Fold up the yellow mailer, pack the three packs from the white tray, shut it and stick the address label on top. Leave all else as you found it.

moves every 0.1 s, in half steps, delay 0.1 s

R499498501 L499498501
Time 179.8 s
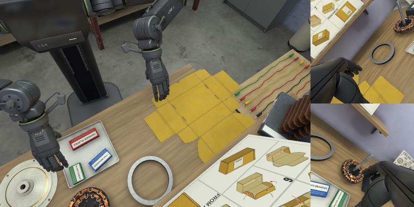C561 R438641282500600500538500408081t513490603i518589604m503590605r489590602l476588586e354584309 L507635338500600500462500592081t513510603i518411604m503410605r489410602l476412586e530593428

R499494501 L499492501
R497480503e501484499 L497478500e500480497
R496460501e500464500 L496460501e500462497
R496442501e500448500 L496444501e500446497
R496434501e500442500 L497434503e500440497
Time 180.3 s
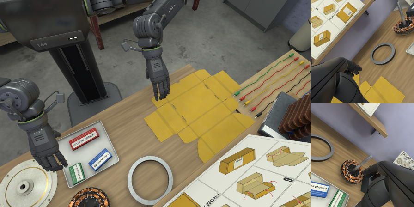C561 R438638282500600500538500408081t513490603i518589604m503590605r489590602l476588586e354581309 L508632337500600500462500592081t513510603i518411604m503410605r489410602l476412586e530591428

R499434501e501440501 L497434503e500438497
R499442501e503444500 L499442501e500442497
R499460501e503454497 L497460500e500450497
hold
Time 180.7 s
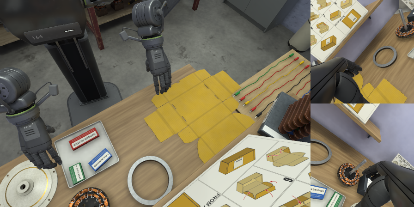C561 R438628282500600500538500408081t513490603i518589604m503590605r489590602l476588586e354572310 L507622338500600500462500592081t513510603i518411604m503410605r489410602l476412586e530581429

hold
hold
hold
hold
B500505502
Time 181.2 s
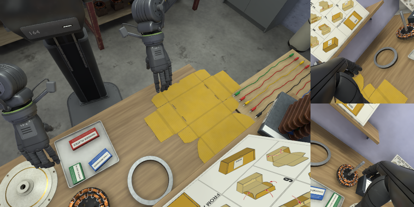C561 R438626282500600500538500408081t513490603i518589604m503590605r489590602l476588586e354568309 L507620337500600500462500592081t513510603i518411604m503410605r489410602l476412586e530577428

B500514506
B499524510
B499533513
L509500508 B498542517
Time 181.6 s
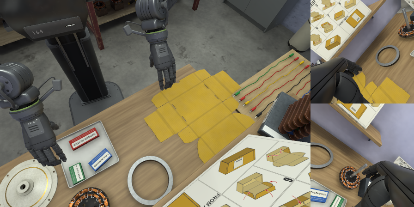C561 R444626284500600501540500408081t513490603i518589604m503590605r489590602l476588586e360568311 L512619341500600501460500592081t513510603i518411604m503410605r489410602l476412586e535577433

B498549520
B498554522
B498558523
B497560524
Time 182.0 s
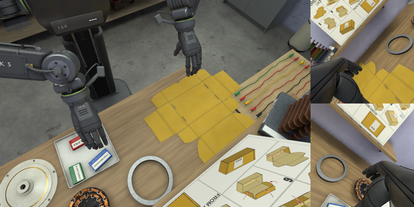C561 R471626296500600500545500411081t513490603i518589604m503590605r489590602l476588586e385568317 L536620357500600500455500589081t513510603i518411604m503410605r489410602l476412586e553577449

B497560525
B497559525
B497557523
B498552521
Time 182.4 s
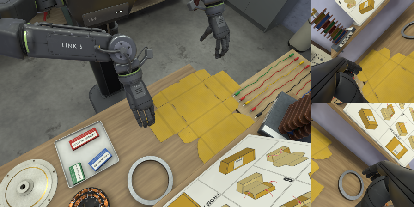C561 R504626313500600500551500414081t513490603i518589604m503590605r489590602l476588586e416568328 L564620379500600500449500586081t513510603i518411604m503410605r489410602l476412586e573577472

B498546519
B499539516
B499530512
B499520508
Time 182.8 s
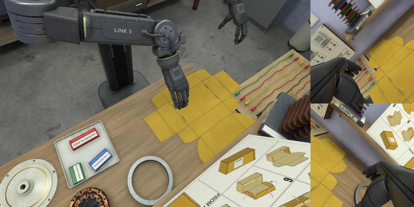C561 R529626329499600500556500417081t513490603i518589604m503590605r489590602l476588586e440568338 L585620397499600500444500583081t513510603i518411604m503410605r489410602l476412586e589577490

B500510504
hold
hold
hold
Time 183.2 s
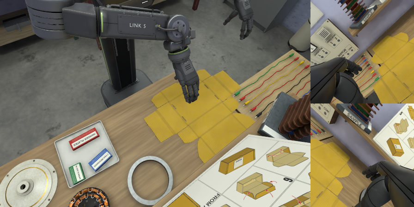C561 R535625333500600500557500418081t513490603i518589604m503590605r489590602l476588586e446568341 L590620402500600500443500582081t513510603i518411604m503410605r489410602l476412586e593577495

hold
hold
hold
hold
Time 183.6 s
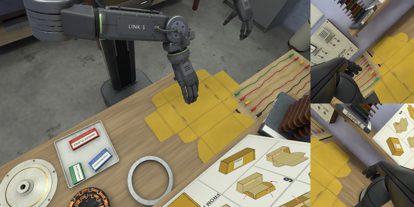C561 R535626332500600500557500418081t513490603i518589604m503590605r489590602l476588586e446568341 L590620402500600500443500582081t513510603i518411604m503410605r489410602l476412586e592577496

hold
E497503
E479518
E453541
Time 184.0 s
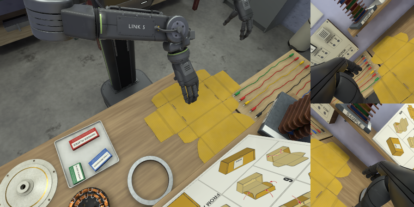C561 R535626332500600500557500418081t513490603i518589604m503590605r489590602l476588586e446568341 L590620402500600500443500582081t513510603i518411604m503410605r489410602l476412586e592577496

E430561
E426564
E445547
hold
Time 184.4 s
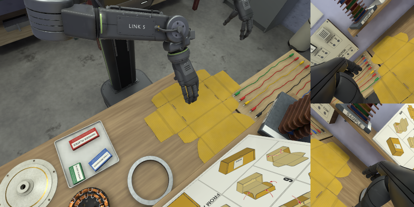C561 R535626332500600500557500418081t513490603i518589604m503590605r489590602l476588586e446568341 L590620402500600500443500582081t513510603i518411604m503410605r489410602l476412586e592577496

hold
hold
hold
hold
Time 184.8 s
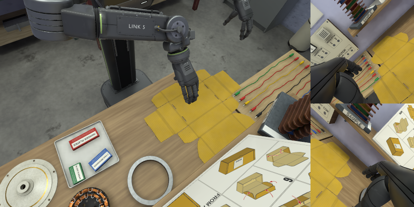C561 R535626332500600500557500418081t513490603i518589604m503590605r489590602l476588586e446568341 L590620402500600500443500582081t513510603i518411604m503410605r489410602l476412586e592577496

hold
R486528492492474494500 L486532475498526499500
R473558483485448486500 L475566447500552497500
R461582476480428483500 L465594427498574496500
R455590474480420480500e404568481 L462604417498582496500
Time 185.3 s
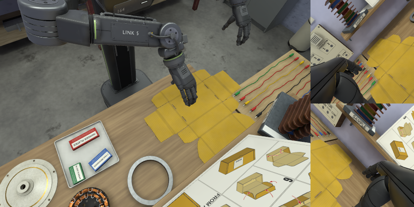C561 R533631331504600496570494428081t513490603i518589604m503590605r489590602l476588586e442571339 L588626397500600500457500590081t513510603i518411604m503410605r489410602l476412586e593578493

R455592474478416479500e404566488 L460608416496584495500
R453592475477416478500e419556495 L462610417495584496500e516526402
R455594477477414478500 L462610417495584496500
R456596475478416479500 L462610417495584496500
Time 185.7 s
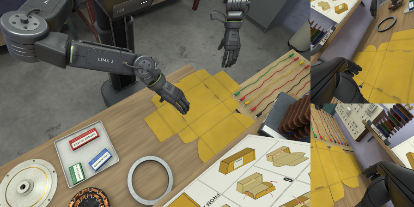C561 R527645326518598488593479468081t513490603i518589604m503590605r489590602l476588586e427581337 L582643384502600500502500600081t513510603i518411604m503410605r489410602l476412586e596579480

R457594471477416478500 L465610417495584496500
R456590465475418477500e550490497 L466608415495584496500
R455588464475418477500e549524494 L464608414495584496500
R453590470477416481500e540566493 L462608417494582498500
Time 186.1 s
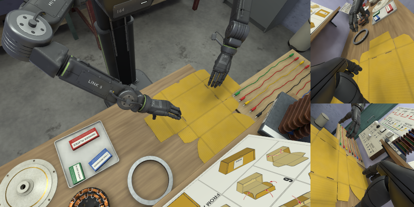C561 R521661321536593488593466516081t513490603i518589604m503590605r489590602l476588586e427581337 L577661370504600498547500588081t513510603i518411604m503410605r489410602l476412586e596588462

R452594474478414483500 L464608428493570500500
R453592475479420485500 L471606446494556501500
R465566484486442489500e532592504 L479604467496534499500
R479536494e515562504 L490598487
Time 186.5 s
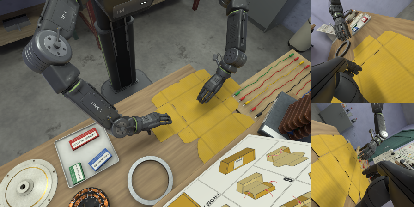C561 R515675316549587496571463560081t513490603i518589604m503590605r489590602l476588586e434593336 L572678358503600495577501564081t513510603i518411604m503410605r489410602l476412586e591605444

Re503532502 L493570500
L496538505498502499500
L498514503
hold
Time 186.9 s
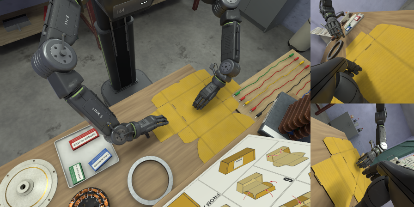C561 R513678316551586499565463566081t513490603i518589604m503590605r489590602l476588586e436600336 L571689357503600494580502561081t513510603i518411604m503410605r489410602l476412586e586614440

hold
hold
R500498503
hold
R501496506 L499496504
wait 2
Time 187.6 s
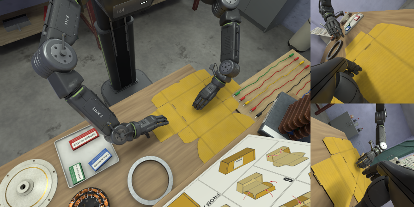C561 R513678316551586499565463566081t513490603i518589604m503590605r489590602l476588586e436600336 L571689357503600493580502560081t513510603i518411604m503410605r489410602l476412586e586614439

hold
hold
L498502503
L498508503
L499512502
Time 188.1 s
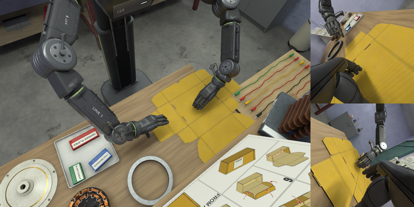C561 R513678316551586499565463566081t513490603i518589604m503590605r489590602l476588586e435600336 L571689358503600493580502561081t513510603i518411604m503410605r489410602l476412586e586614440

L499514502
L499514502
L499512502
L499510502
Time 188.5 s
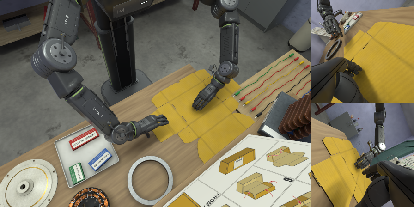C561 R513678316551586499565463566081t513490603i518589604m503590605r489590602l476588586e435600336 L571692358503600494580502561081t513510603i518411604m503410605r489410602l476412586e585616439

L499508502
L500508503
hold
L499508502
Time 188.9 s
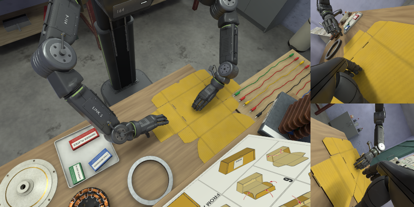C561 R513678316551586499565463566081t513490603i518589604m503590605r489590602l476588586e436600336 L571692358503600493580502561081t513511603i518411604m504410605r489410602l476412586e585617439

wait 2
L495506504
L489506504
L478506506
L464506508m500499501
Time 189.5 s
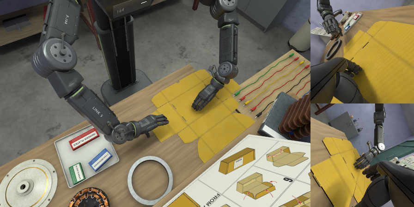C561 R513678316551586499565463566081t513490603i518589604m503590605r489590602l476588586e436600336 L571692357503600493579502561081t512511603i518411604m503411605r489410602l476412586e585617439

L446506512t501498501m501498501
L432506514m502498501
L421506516t502497501m503498501
L412506517m503498501
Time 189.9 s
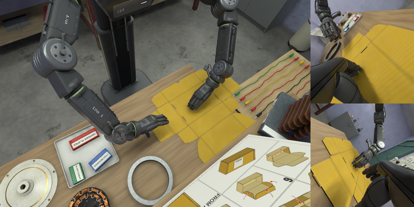C561 R513678316551586499565463566081t513490603i518589604m503590605r489590602l476588586e436600336 L564692358503600492579502561081t512512603i518411604m501411605r489410602l476412586e586616440

L411506516m504498501
L411506519t502498501
L417506518
L425506517m504500500
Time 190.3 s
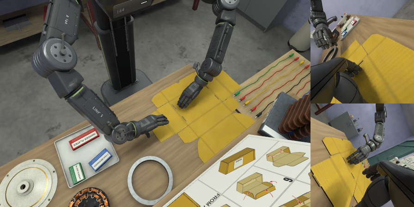C561 R513678316551586499565463566081t513490603i518589604m503590605r489590602l476588586e436600336 L551692360503600492579502561081t512511603i518411604m502409606r489410602l476412586e586614439

L438506513
L454504508m502501500
L470504507
L482506507t503496501m500499500
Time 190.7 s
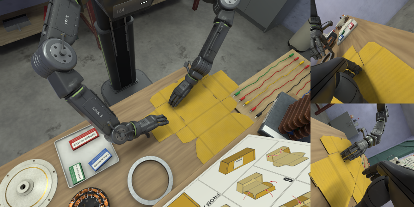C561 R513678316551586499565463566081t513490603i518589604m503590605r489590602l476588586e436600336 L541693362503600493579502561081t512512603i518411604m505411606r489410602l476412586e585611436

hold
Lm500498500
Lt503496502
Lt504495502
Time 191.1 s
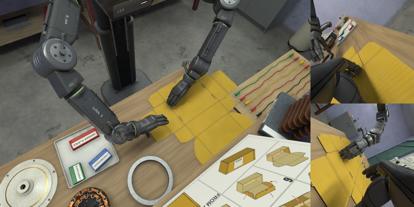C561 R513678316551586499565463566081t513490603i518589604m503590605r489590602l476588586e436600336 L539693363503600493579502561081t512512602i517410604m504411606r489410602l476412586e585611436

hold
Lm500497499
L496502505t504495502
L498476503t505495502
L504450501502498501500t505494502m500497500
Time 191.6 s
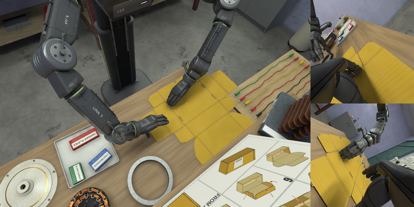C561 R513678316551586499565463566081t513490603i518589604m503590605r489590602l476588586e436600336 L539693363503600493580502561081t512511603i517410604m503411605r489410602l476412586e585611435

L534438498501482498500m500499500
R502498504 L571442498505462494500t498502499m500501500e521434515
R521500508 L608458498509440492500m500502500e520430517
R543502509e529524504 L634470495511426488500t497505498e516434512
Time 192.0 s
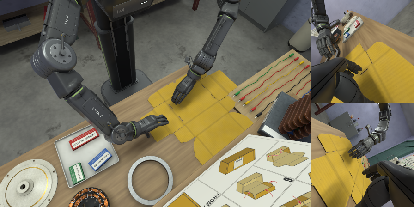C561 R513678316551586499565463566081t513490603i518589604m503590605r489590602l476588586e435600336 L546684362506600496572499570081t515507604i518411604m503409605r489410602l476412586e587604437

R559502511e538532506 L648478492511418488500t498503499e513448512
R564504510500500500500e544536508 L655480493511416486500e508460509
R568502513e550532510 L658480492511414486500e504472505
R568504513 L658480492512414484500
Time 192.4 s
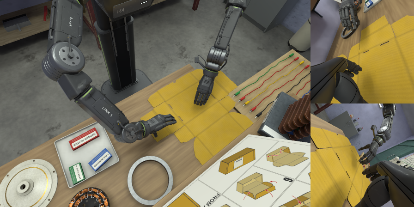C561 R523679317550586499565463566081t513490603i518589604m503590605r489590602l476588586e440604337 L570681361512599506534490593081t513511603i518411604m504410605r489410602l476412586e590595440

R568504513 L658480492512414484500
R566504512 L656484491512414484500
R562510511 L642498493511424486500e486530475
R552516511 L622518496508438489500e481540468
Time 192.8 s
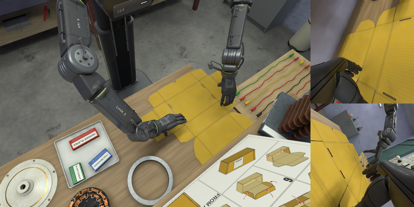C561 R534680319550586499565463567081t513490603i518589604m503590605r489590602l476588586e449607339 L595678359513597519487483598081t513511603i518411604m504410605r489410602l476412586e590593439

R537528507 L588546498506460492500
R521538505 L557566500
R509540504 L529566501
R502536504 L512552501
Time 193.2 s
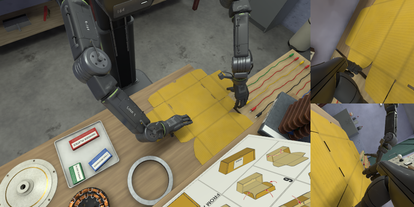C561 R540685320550586500565463567081t513490603i518589604m503590605r489590602l476588586e457613342 L610685359511596525465480592081t513511603i518411604m504410605r489410602l476412586e587600435

R499524504 L500530503
L499514502
hold
hold
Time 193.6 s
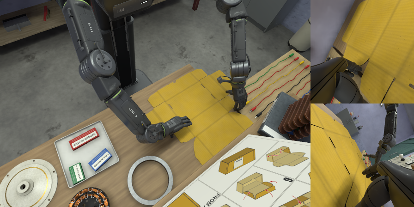C561 R540688320551586499565463567081t512489603i518589604m503590605r489590602l476588586e460618345 L611690359512596525465480591081t513511603i518411604m504410605r489410602l476412586e585605433

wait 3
Rt502500500
hold
L497500500
R498500503501498498500
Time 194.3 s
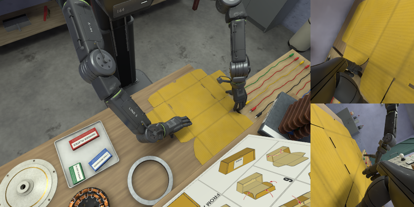C561 R540688320550586499565463567081t512489603i518589604m503590605r489590602l476588586e460617345 L610690359512596525465481592081t513511603i518411604m504410605r489410602l476412586e585605433

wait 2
Rt502500500
hold
R495502504 L494498501
R489502504 L489498502
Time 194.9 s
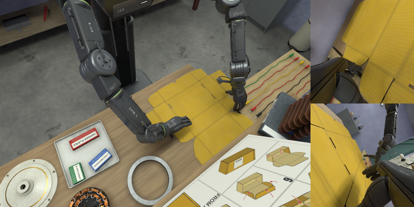C561 R540688320550586499565463567081t512489603i518589604m503590605r489590602l476588586e461618345 L610691359512596525465481592081t513511603i517411604m504410605r489410602l476412586e584605433

R478502506t502501500 L478498503
R466500509t503500500 L464498505
R450500513t505499500 L447498508
R438500516t506498500 L432498507i501500500
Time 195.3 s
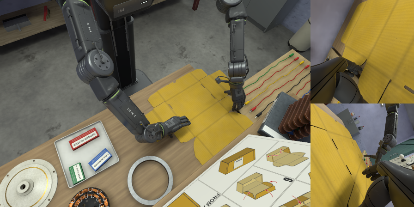C561 R538689320550586499564463567081t510492603i518589604m503590605r489590602l476588586e457616344 L608691359512596525465481591081t513511603i517411604m503410605r489410602l476412586e585604433

R428500519t506498499 L423498510
R423498520t507498499 L416498510e499484494
R420500520t507498499 L414498508e495486486
R420500520t507498499 L416500510
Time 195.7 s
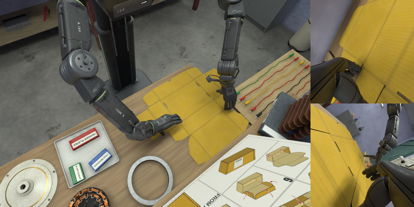C561 R528689322551586499564463567081t511492603i518589604m503590605r489590602l476588586e446613339 L597690360513596525464481592081t513511603i518410604m503410605r489410602l476412586e586602434

R426500520 L421500509
R432500517 L428500509i501502500
R446502515t504500500 L442500507i501502501
R460502510t505501500e477492498 L458500506
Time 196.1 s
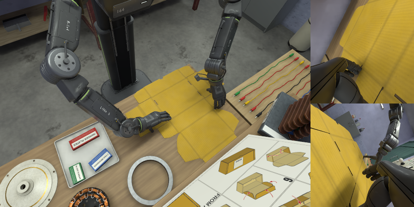C561 R517688325551586499564463567081t515492603i518589604m503590605r489590602l476588586e434610338 L584690361513596525464481591081t513511603i517410604m503410605r489410602l476412586e585600432

R474502508t500502500 L472500504
Rt501500500
R494496498 L496492505i501503501
R500486487t501499500 L510478507i502503501
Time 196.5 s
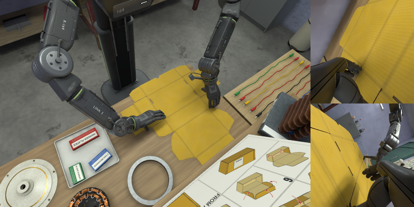C561 R512689326551586499564463567081t514494603i518589604m503590605r489590602l476588586e430608338 L579690362513596525464481591081t513511603i517410604m503410605r489410602l476412586e585600432

R506478475t498499499 L509454512500502500500
R509472467t498498500e513502500 L494430511499508502500i500499500e515452521
R509472462t499496500 L470430510496526502500
R508474459 L444450508495550504500
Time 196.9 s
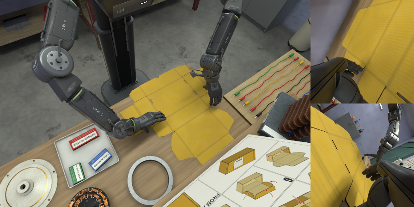C561 R512686323551586500564462567081t513493603i518589604m503590605r489590602l476588586e431607337 L579685363513596524466481592081t513511603i519413605m503410605r489410602l476412586e587596434

R506478465 L428474506491568506500i499499500
R504486478 L418492504488580506500e506492512
Rt499500500 L415500504487586508500
L414502506487588508500e502504504
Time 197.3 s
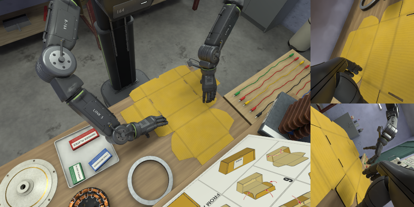C561 R513683317551586500564462567081t514490603i518589604m503590605r489590602l476588586e434607337 L569678363517597516497485599081t513511603i518411604m503410605r489410602l476412586e589592438

L412502504487588508500e501504498
L413502503487588508500e496510489
L413504503487588508500e494516488
L414504501485588506500e494534491
